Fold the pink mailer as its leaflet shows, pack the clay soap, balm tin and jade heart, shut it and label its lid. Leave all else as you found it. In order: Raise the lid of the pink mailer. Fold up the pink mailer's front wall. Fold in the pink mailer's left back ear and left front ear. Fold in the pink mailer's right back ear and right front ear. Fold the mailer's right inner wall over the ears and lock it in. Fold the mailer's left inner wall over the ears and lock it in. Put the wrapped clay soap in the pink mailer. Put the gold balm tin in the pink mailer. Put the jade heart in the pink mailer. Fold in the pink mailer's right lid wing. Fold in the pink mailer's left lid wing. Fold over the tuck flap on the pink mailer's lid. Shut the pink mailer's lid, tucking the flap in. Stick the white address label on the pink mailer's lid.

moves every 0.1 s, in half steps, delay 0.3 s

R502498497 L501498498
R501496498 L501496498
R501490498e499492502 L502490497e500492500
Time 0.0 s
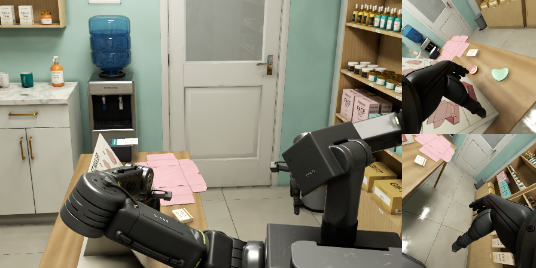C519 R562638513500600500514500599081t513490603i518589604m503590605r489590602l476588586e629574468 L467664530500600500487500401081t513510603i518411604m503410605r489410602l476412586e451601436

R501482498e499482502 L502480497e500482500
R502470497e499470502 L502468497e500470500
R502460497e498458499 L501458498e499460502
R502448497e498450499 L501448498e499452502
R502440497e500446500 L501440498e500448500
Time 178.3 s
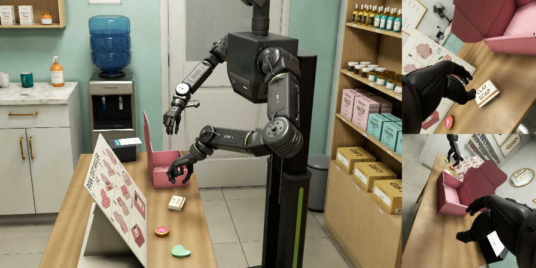C519 R472664730491596475463474411049t513508605i520570605m506570605r492533556l482533550e528585802 L484671619490599490596507474019t513469601i519436605m505439604r491464547l482465543e558612562

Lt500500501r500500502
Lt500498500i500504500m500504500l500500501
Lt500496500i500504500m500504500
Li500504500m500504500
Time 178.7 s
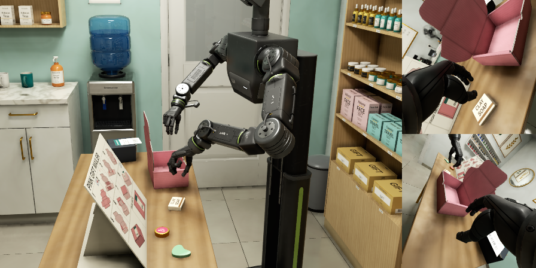C519 R472664730491596475463474411049t513508605i520570605m506570605r492533556l482533550e528585802 L483669628487599489590507457020t513474604i520441605m505442605r492466556l482467549e555613563

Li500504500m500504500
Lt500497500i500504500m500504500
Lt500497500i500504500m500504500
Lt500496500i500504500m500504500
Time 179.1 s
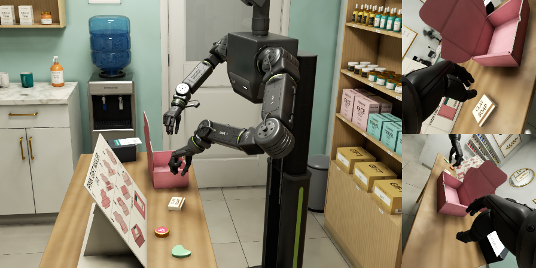C519 R472664730491596475463474411049t513508605i520570605m506570605r492533556l482533550e528585802 L483669628487599489590507457012t513471604i520446605m505446605r492466556l482467550e555613563

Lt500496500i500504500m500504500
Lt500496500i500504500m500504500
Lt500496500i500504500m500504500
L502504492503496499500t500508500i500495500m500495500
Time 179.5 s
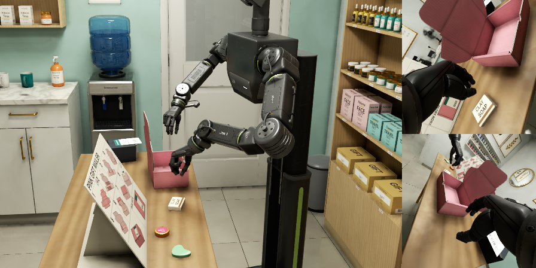C519 R472664730491596475463474411049t513508605i520570605m506570605r492533556l482533550e528585802 L483669628487599489590507457004t513467604i520451605m505451605r492466556l482467550e555613563

L499516477506486494500t500515500i500488500m500488500
L498528460509478490500t500520500i500483500m500483500
L497536451513472487500t500520500i500482500m500482500
L498538447514470488500t500520500i500482500m500482500
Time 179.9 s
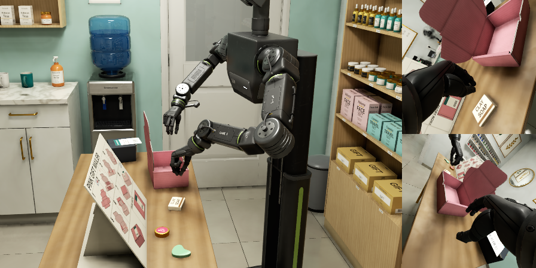C519 R472664730491596475463474411049t513508605i520570605m506570605r492533556l482533550e528585802 L483669627488599490590507458003t513467605i520452605m505452605r492466556l482467550e555612563

L498538447514468488500t500519500i500482500m500481500
L498532453512472489500t500514500
L499522470
L501510485
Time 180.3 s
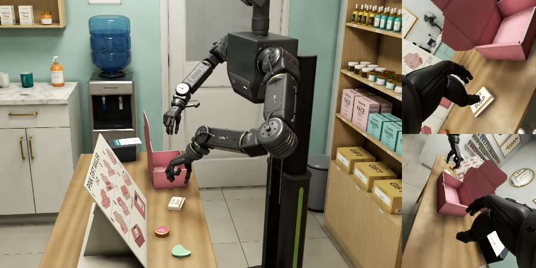C519 R472664730491596475463474411049t513508605i520570605m506570605r492533556l482533550e528585802 L483675620496600496596503473049t513491605i520429605m505430605r492466556l482467550e558612562

hold
hold
hold
L502524501500498500500t500496500i499505500m500505500
